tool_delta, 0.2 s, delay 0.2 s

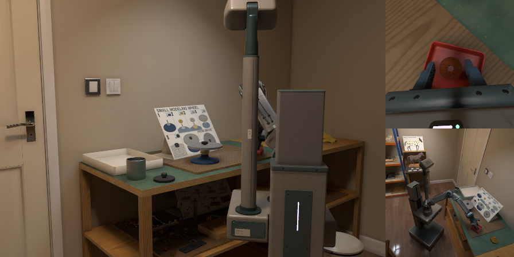R 341 372 2018, -2 79 61, 100 1 2, 55. Base. Camera 419, 0 13 99, 100 0 0

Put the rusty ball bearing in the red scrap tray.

R533499439 B500500500
